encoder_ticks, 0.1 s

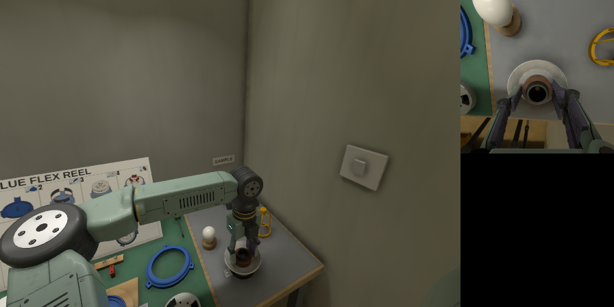R joints -13 107 82 116 71 89 -97, 513 -316 58, 0 0 -100, -12 -99 0, 54. Torso joints 618. Base. Camera 230 -56 534, 74 -56 -37, -60 -80 0
1904,3268,2982,3363,2858,3066,940,54,618,0,0,2048

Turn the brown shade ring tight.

1905,3267,2981,3365,2859,3067,954,49,618,0,0,2048
